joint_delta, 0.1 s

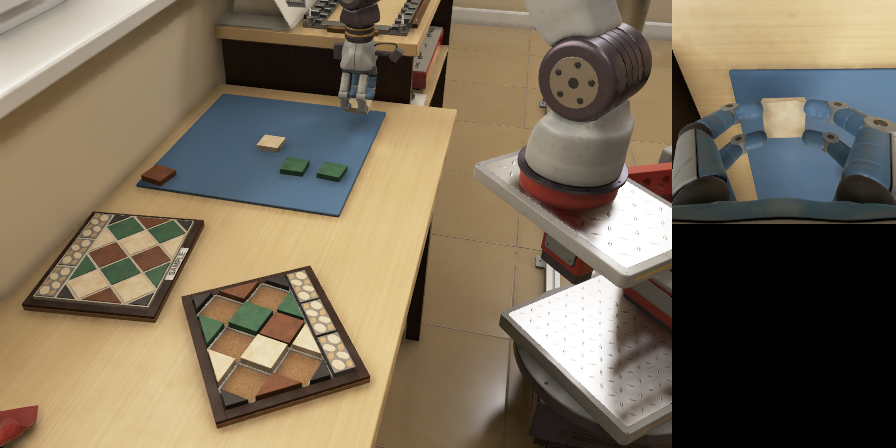R joints 74 34 116 0 30 -122, 449 -475 51, 0 0 -100, 66 75 0, 40, tips 18 -28 130, 18 28 130, -18 28 130, -18 -27 130. Torso joints 317. Base. Camera 1085 645 670, -37 -72 -59, -89 46 0

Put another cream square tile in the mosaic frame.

R464478530501493542485t500504498i500494498m500494498r500505498 B500500500
